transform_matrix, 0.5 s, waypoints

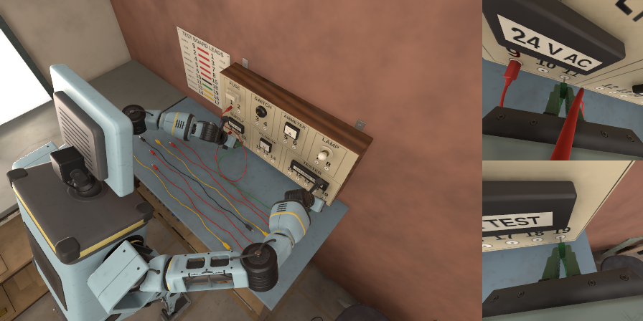R 707 -468 103, 65 -20 -73, 0 -96 26, 12. L 709 -14 104, 65 -21 -73, -1 -97 26, 12. Base. Camera 107 -588 1099, 43 40 -81, 68 -73 0
right matrix: 0.760 0.001 0.650 0.707 0.172 -0.965 -0.200 -0.468 0.627 0.264 -0.733 0.103; gripper: 0.012
left matrix: 0.760 -0.014 0.650 0.709 0.159 -0.965 -0.206 -0.014 0.631 0.260 -0.731 0.104; gripper: 0.012
base: 0.000 0.000 0.000

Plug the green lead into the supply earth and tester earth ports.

right matrix: 0.759 0.001 0.651 0.719 0.173 -0.965 -0.199 -0.468 0.628 0.264 -0.732 0.102; gripper: 0.000
left matrix: 0.759 -0.014 0.651 0.722 0.160 -0.965 -0.206 -0.014 0.631 0.261 -0.730 0.104; gripper: 0.000
